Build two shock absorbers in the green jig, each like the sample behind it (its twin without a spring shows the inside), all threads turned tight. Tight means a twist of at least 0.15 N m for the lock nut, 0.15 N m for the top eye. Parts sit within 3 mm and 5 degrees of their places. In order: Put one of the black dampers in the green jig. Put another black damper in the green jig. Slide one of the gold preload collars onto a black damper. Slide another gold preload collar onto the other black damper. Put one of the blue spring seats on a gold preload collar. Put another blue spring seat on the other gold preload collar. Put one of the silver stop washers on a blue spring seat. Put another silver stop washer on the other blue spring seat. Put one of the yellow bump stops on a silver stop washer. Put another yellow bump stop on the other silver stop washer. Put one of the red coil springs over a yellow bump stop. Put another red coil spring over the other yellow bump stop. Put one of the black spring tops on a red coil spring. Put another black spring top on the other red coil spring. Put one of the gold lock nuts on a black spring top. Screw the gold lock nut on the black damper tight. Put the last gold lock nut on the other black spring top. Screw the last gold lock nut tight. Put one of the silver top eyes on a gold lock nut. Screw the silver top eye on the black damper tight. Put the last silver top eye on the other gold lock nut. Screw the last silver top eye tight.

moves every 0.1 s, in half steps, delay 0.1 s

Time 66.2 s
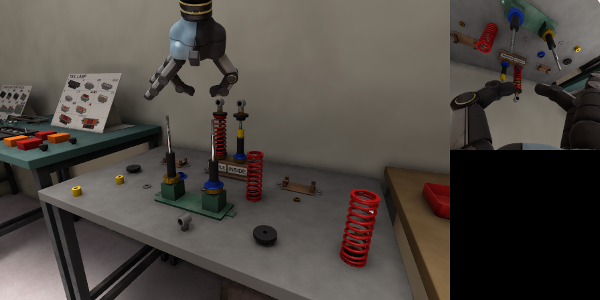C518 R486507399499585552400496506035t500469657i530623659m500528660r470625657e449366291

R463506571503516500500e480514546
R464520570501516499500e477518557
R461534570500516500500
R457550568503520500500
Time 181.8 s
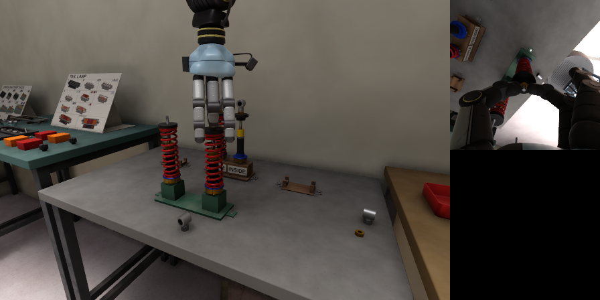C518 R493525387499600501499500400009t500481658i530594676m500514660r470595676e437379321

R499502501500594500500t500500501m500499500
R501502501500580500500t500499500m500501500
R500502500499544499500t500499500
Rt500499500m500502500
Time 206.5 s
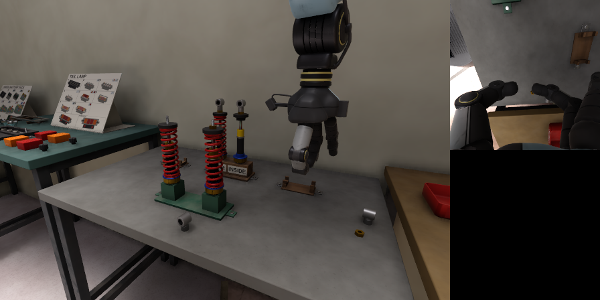C518 R547548370499600500553500585024t500475658i530624657m500523660r470624657e496392313

R547536486501430499500
R549538484501430499500
R553538483501430501500
R556540483501430501500
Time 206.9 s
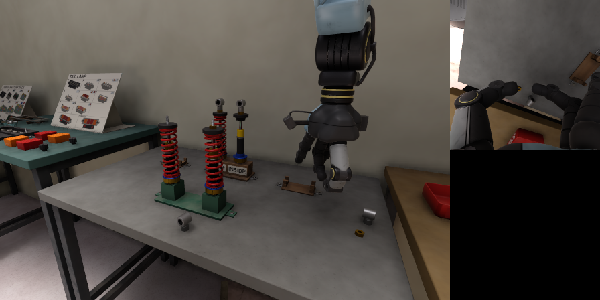C518 R558556367500600500502500600024t500475658i530624657m500523660r470624657e509399309

R557544482501430499500
R557548482501434499500
R556548483501442499500
R544542486501456499500
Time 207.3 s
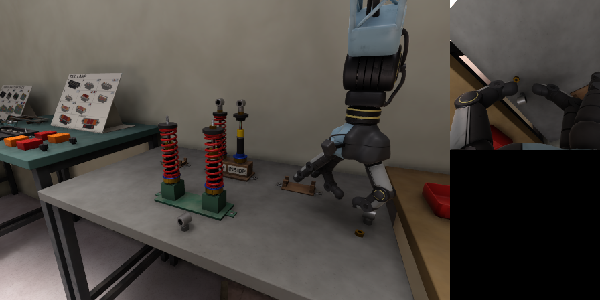C518 R570565363499600500452500587024t500475658i530624657m500523660r470624657e524410302

R526532492500472500500
R511518497500486500500
hold
R500500500501500499500
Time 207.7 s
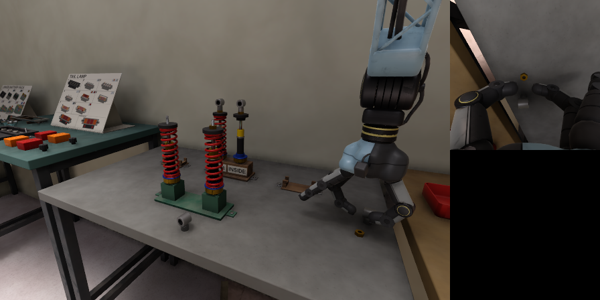C518 R576572361499600500432499573024t500475658i530624657m500523660r470624657e531417300

hold
R500500500
R500516497
R499536499500502497500e511522509
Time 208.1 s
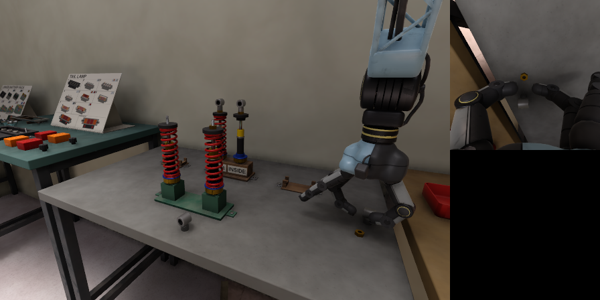C518 R577572361499600500432499573024t500475658i530624657m500523660r470624657e531417300

R499546501e512528513
R499540501t500501500m500499500
R500524500t500505500m500496500
Rm500495500
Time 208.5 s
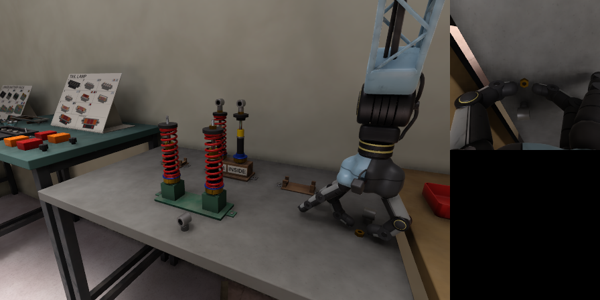C518 R577581361501600500433500574024t500475658i530624657m500523660r470624657e533422302

R500500500t500505500m500495500
Rm500495500
R500500500t500503500m500495500
Rt500503500m500495500
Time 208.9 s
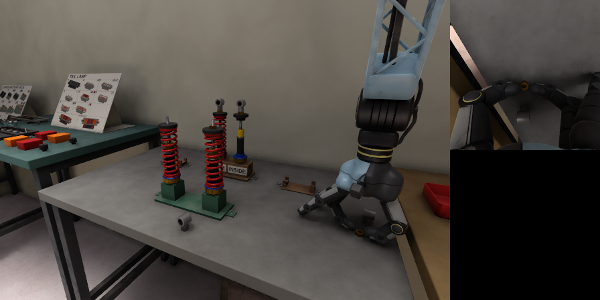C518 R576582361501600500433500574014t500480658i530624657m500517660r470624657e534423302

Rt500504500m500495500
Rt500500499m500498499
Rt500502498i500497503m500495497r500497503
R500500500t500504498i500495504m500494497r500496504
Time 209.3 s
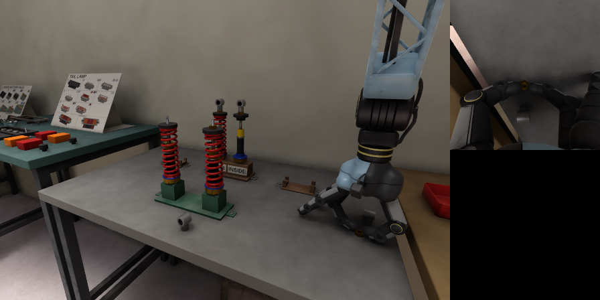C518 R577582361501600500432500574009t500481659i530624657m500514661r470624657e534423302

R500494500t500504498r500494505
R494480506t500505498i500496503m500493497r500493506
R487466512t500505497i500494504m500492496r500494505
R467450532t500506497i500493505r500494505
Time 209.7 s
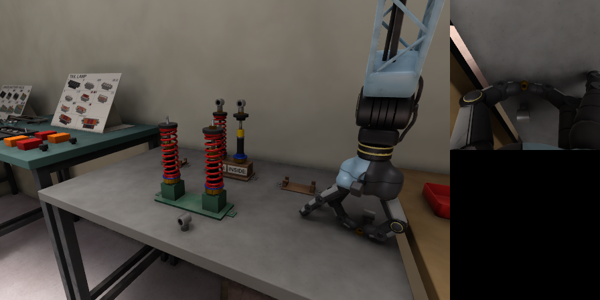C518 R576580361501600500433500574009t500481658i530619662m500514660r470619662e533421302

R444438551i500493505m500491495r500496503
R426432565499502501500t500507496i500494504m500490495r500498501
R416432566
R412436561500502500500t500508496i500495503m500488494r500497502
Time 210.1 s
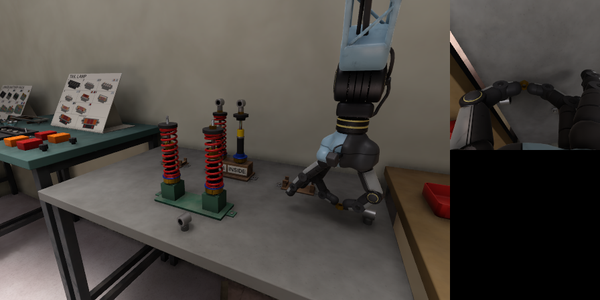C518 R565568371501600500433500574009t500481658i530611667m500514660r470613667e524412305

R408436560500502500500i500496503r500494503
R405436557499502501500t500509495i500496503m500487493r500494504
R405438554499502501500i500496503m500486493r500494503
R402438551i500496502m500485492r500494503
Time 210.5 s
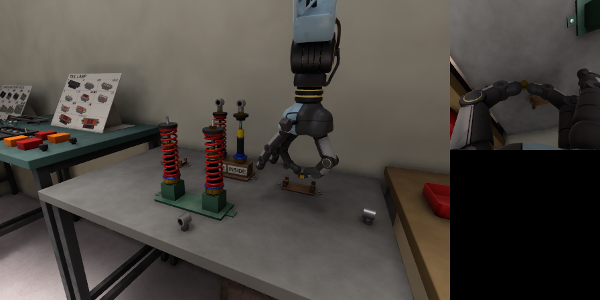C518 R545554384501600500434501575009t500481659i530607670m500514660r470608669e511402311

R400440548500502500500t500510494m500485491r500494503
R398440544500504500500i500497501m500484491r500495503
R397442540t500511493i500496502m500483490r500496502
R396442536i500496502r500496502
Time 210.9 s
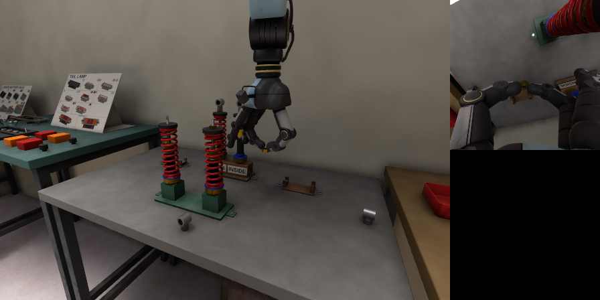C518 R524541395501600500436501576009t500481659i530602673m500514661r470601673e496393314

R393442533500502503500t500512493i500495502m500482489r500496502
R389444528
R389446525500502500500
R388450521500502500500i500498501r500498501
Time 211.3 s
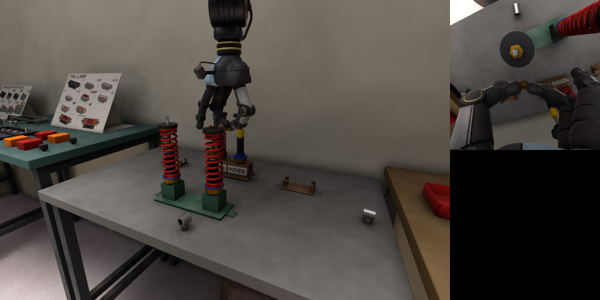C518 R500528402500600500437500577009t500481659i530597675m500514661r470597675e483386314

R385452515
R387460508
R394468504499502501500
R416482502
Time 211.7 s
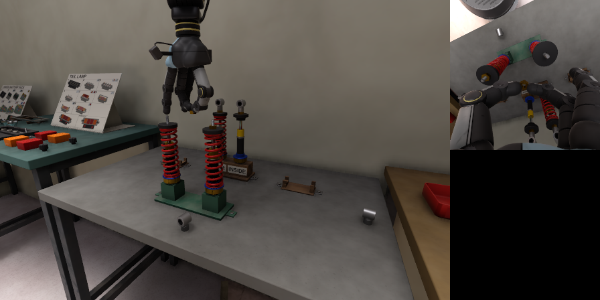C518 R476518405501600500437500578009t500481659i530595676m500514661r470595676e470380313

R446498499e486496500
R475504497
R493504498
hold
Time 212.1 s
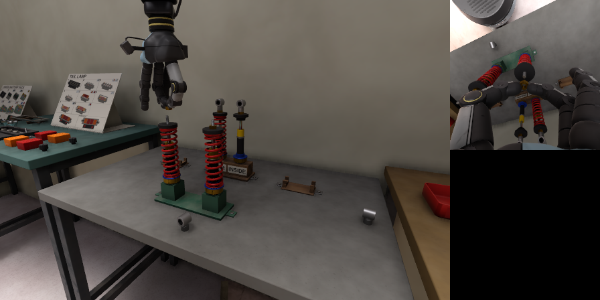C518 R463516405501600500438501579009t500481659i530595676m500514661r470595676e465378312

hold
hold
hold
R496510496501500501500
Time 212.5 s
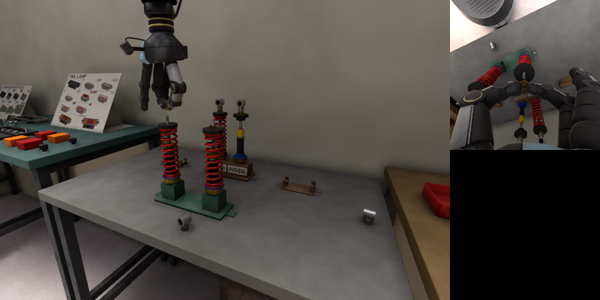C518 R462516405500600500438500579009t500481659i530595676m500514661r470595676e466378313

R492518491
R496518493
R499514499
R500514500
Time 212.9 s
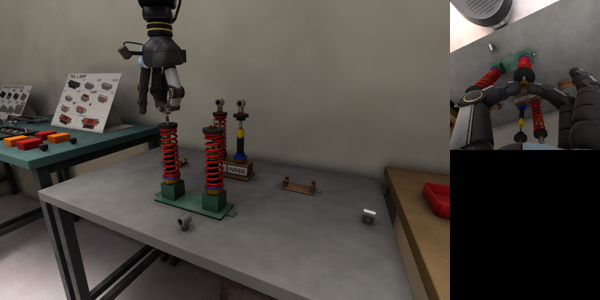C518 R461519404500600500438500579009t500481659i530595676m500514661r470595676e466379313

R500514500
R500512500
R500512500
R501514499
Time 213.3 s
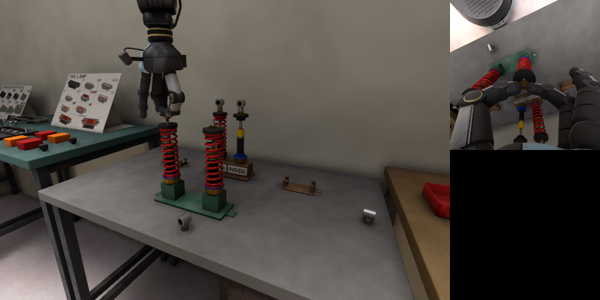C518 R461522404500600500438500579009t500481659i530595676m500514661r470595676e466380315

R500512497
R500506500
R500502500
hold
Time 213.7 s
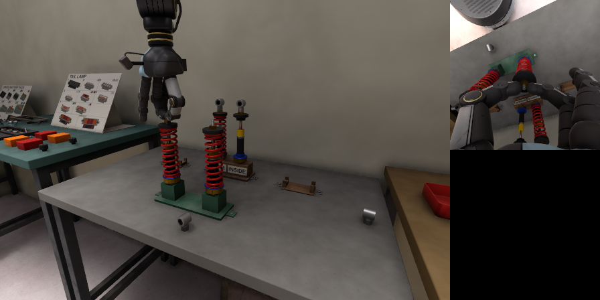C518 R461524404500600500438500579009t500482659i530595676m500514661r470595676e467380316

hold
R500502500500540500500
R501502501500580500500
R500502503501594499500
R501502501503596500500
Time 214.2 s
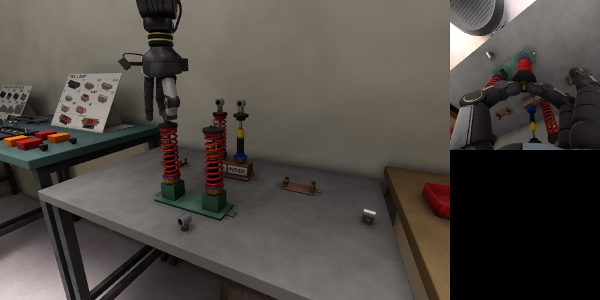C518 R462524404500600500463500593009t500482659i530595676m500514661r470595676e463380316

R503502500501596501500
R503502500500596500500
R503502500500596500500
R501502499500598500500
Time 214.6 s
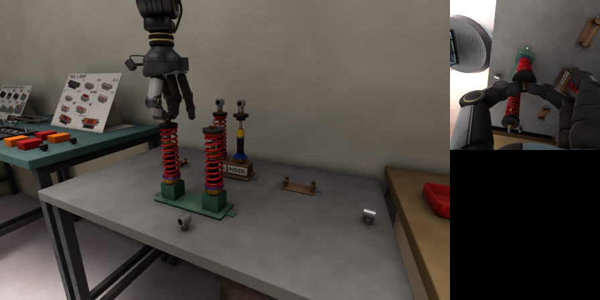C518 R462524404500600500533500595009t500482659i530595676m500514661r470595676e456379317

R503502497500598500500
R503502497501596499500t500509495m500486492
R500502497501596499500t500503499m500495498e473498504
R500502497500590500500t500499500m500501500
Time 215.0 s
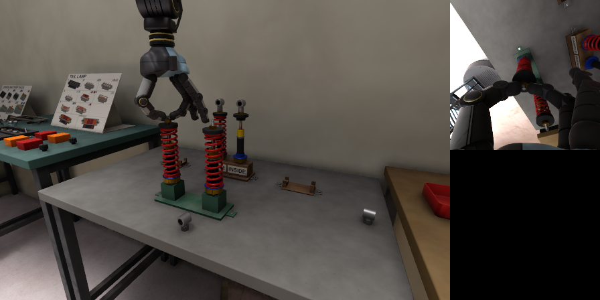C518 R462524404500600500587500549009t500482659i530595676m500514661r470595676e448378318

R501502499500556500500
R499502499t500498500
Rm500502500
R500500500500500500500t500496500m500504500
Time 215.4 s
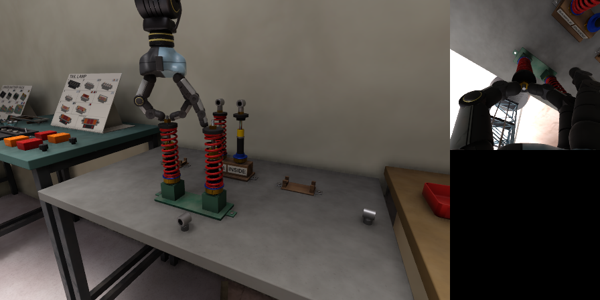C518 R462525403500600500600500509011t500481659i530595676m500515661r470595676e445378319

Rt500494500i500510495m500508500r500510495
Rt500496500i500517491m500506500r500517491
Rt500498499i500517491r500517490
R500500500500494500500t500500499i500516489r500516489
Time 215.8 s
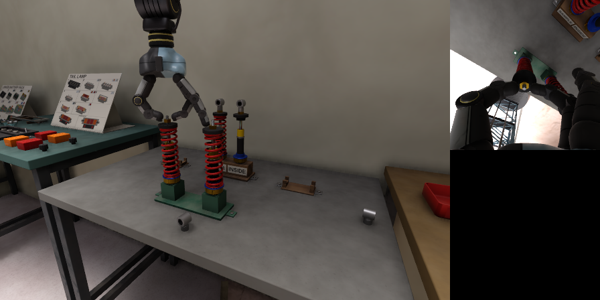C518 R462525403500600500600500509022t500476659i530603672m500521661r470604672e445378319

R500500500500462500500i500514490r500514490
R501498501500426500500i500511491r500511492
R501498501500410500500m500500499
R500500500500408500500i500502498r500502498
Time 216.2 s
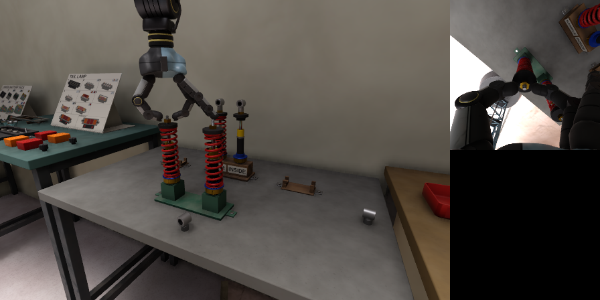C518 R462525403500600500593500536023t500476658i530623659m500522661r470622659e447378319

R499500501500408500500r500501499
R499500501500408500500i500503497r500503497
R500500500500406500500i500505496
R499500499499404501500
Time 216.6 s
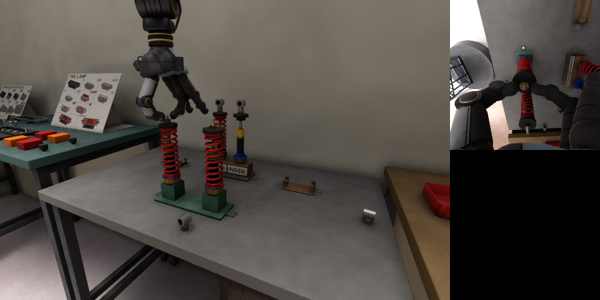C518 R462524404500600501548499588023t500476658i530621660m500522660r470622659e454378318

R500500500499404501500
R500500500500404500500
R499500499500404500500i500502498
R499500499500404500500
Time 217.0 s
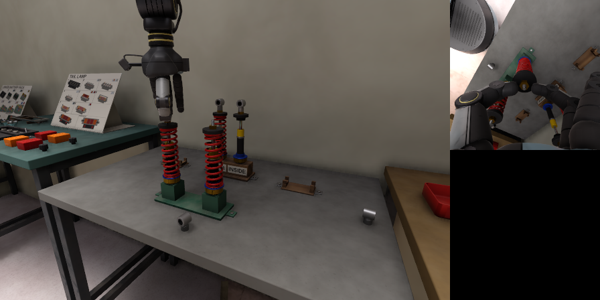C518 R462525404500600501478499597023t500476658i530624658m500522660r470622659e462379316

R500500500500404500500
R500500500500404500500
R500498500500404500500
R500500500499404499500i500503497
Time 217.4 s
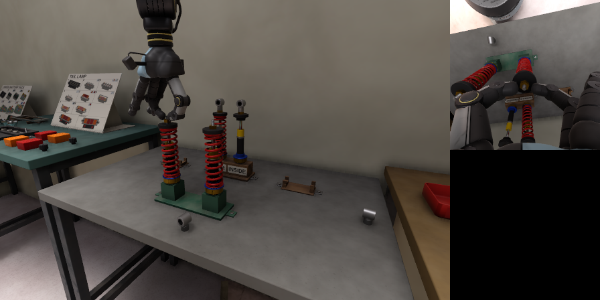C518 R461524404500600501418499558023t500476658i530623659m500522660r470622659e469381315

R500500500499404499500e547516494
R500500500500404500500
R501500499500404500500t500501500i500502498m500499500r500502498
R501500499500404500500t500505500m500496500
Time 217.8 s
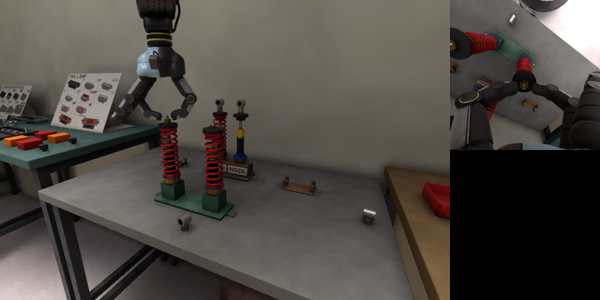C518 R461524403500600500401500488023t500476658i530622659m500522660r470622659e479384314

R499500499500404500500m500495500
R501500499500404500500m500495500
R501500499500404500500t500503500m500495500
R500500500500426500500t500503500m500495500
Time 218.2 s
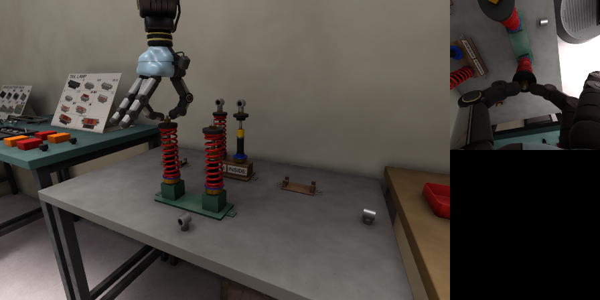C518 R462524403500600501434501425014t500480658i530622660m500517660r470621660e489388313

R499500499500462500500t500503500m500495500
R499500499500514500500t500504500m500501500
R497500500500564500500t500501499m500496498
R497502500500592500500t500505496i500499500m500490494r500499500
